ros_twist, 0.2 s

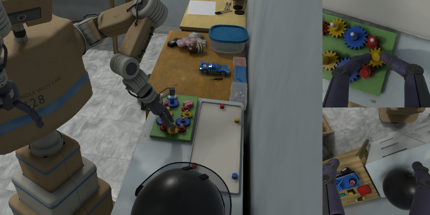R 344 -278 357, 0 0 -100, 0 100 0, 126, tips 0 -74 146, 0 74 147. L 409 271 60, 39 36 -85, 67 -74 0, 13, tips 0 15 146, 0 -15 146. Base. Camera 921 -544 856, -45 66 -60, 83 56 0

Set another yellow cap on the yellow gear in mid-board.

right_twist: {linear: {x: 0.000, y: 0.000, z: 0.000}, angular: {x: 0.00, y: 0.00, z: 0.00}}
right_gripper: {position: 0.126}
right_thumb: {thumb_x: 0.000, thumb_y: 0.000, thumb_z: 0.000}
right_index: {index_x: 0.000, index_y: 0.000, index_z: 0.000}
left_twist: {linear: {x: 0.000, y: 0.001, z: -0.026}, angular: {x: 0.00, y: 0.00, z: 0.00}}
left_gripper: {position: 0.000}
left_thumb: {thumb_x: 0.000, thumb_y: 0.000, thumb_z: 0.000}
left_index: {index_x: 0.000, index_y: 0.000, index_z: 0.000}
cmd_vel: {linear: {x: 0.000, y: 0.000}, angular: {z: 0.00}}
